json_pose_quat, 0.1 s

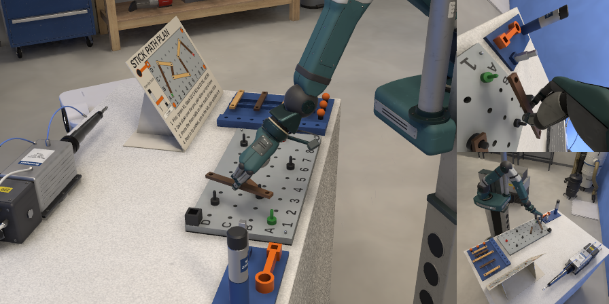R 58 582 998, 42 30 -86, -58 81 0, 4, tips 15 34 124, 16 62 125, 6 45 63. Base. Camera -1111 990 1774, 83 -27 -49, -33 -94 -4
{"arm": {"position": [0.058, 0.582, 0.998], "rotation": [0.253, -0.295, 0.918, 0.082], "gripper": 0.004, "thumb": [0.015, 0.034, 0.124], "index": [0.016, 0.062, 0.125], "middle": [0.006, 0.045, 0.063]}, "base": [0.000, 0.000, 0.000]}

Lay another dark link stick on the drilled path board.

{"arm": {"position": [0.058, 0.582, 0.999], "rotation": [0.253, -0.294, 0.918, 0.082], "gripper": 0.000, "thumb": [0.016, 0.043, 0.122], "index": [0.017, 0.052, 0.122]}, "base": [0.000, 0.000, 0.037]}
